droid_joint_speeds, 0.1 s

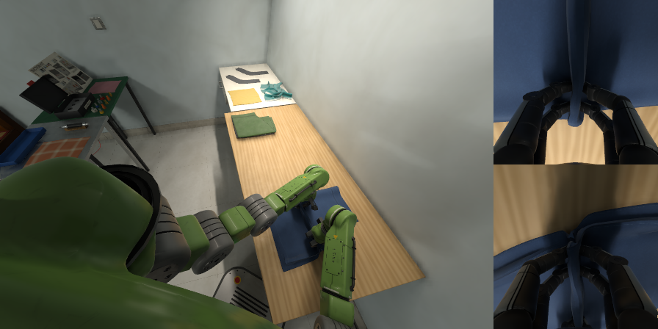R joints -8 -24 45 78 137 124 16, 413 -153 817, 1 0 -100, -63 78 0, 3, tips 19 -10 145, 18 9 145, -18 10 145, -18 -9 145. L joints -27 26 26 35 33 -105 9, 552 -42 816, 0 1 -100, -62 78 1, 4, tips 18 11 145, 18 -9 144, -18 -11 144, -18 11 144. Torso joints 763. Base. Camera 98 34 1604, 56 28 -78, 45 -89 0

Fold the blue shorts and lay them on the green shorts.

[0.00, -0.02, 0.03, 0.01, -0.02, 0.04, -0.02, 1.00, 0.000, 0.000, 0.000, 0.000, 0.000, 0.000, 0.000, 0.000, 0.000, 0.000, 0.000, 0.000, 0.01, -0.06, 0.07, 0.04, 0.03, -0.06, 0.02, 1.00, 0.000, 0.000, 0.000, 0.000, 0.000, 0.000, 0.000, 0.000, 0.000, 0.000, 0.000, 0.000, 0.000, 0.000, 0.000, 0.00]
